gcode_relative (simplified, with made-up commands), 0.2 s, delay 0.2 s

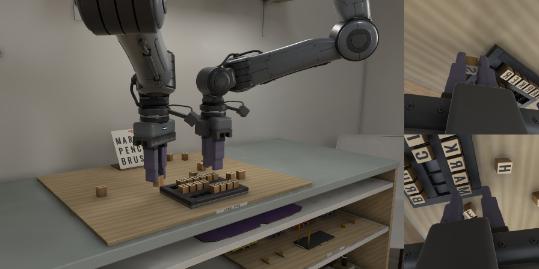R 226 -64 63, 0 0 -100, 100 -3 0, 29. L 209 113 67, 0 0 -100, 42 -91 0, 19. Base. Camera -478 503 296, 79 -59 -17, -60 -80 0

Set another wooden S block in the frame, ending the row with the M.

T1 G91 G1 X54.2 Y-7.7 Z0.5 A0.1 B0.1 C-11.5 S28.9
T2 G91 G1 X1.0 Y-9.2 Z0.4 A-0.1 B0.0 C13.4 S9.1
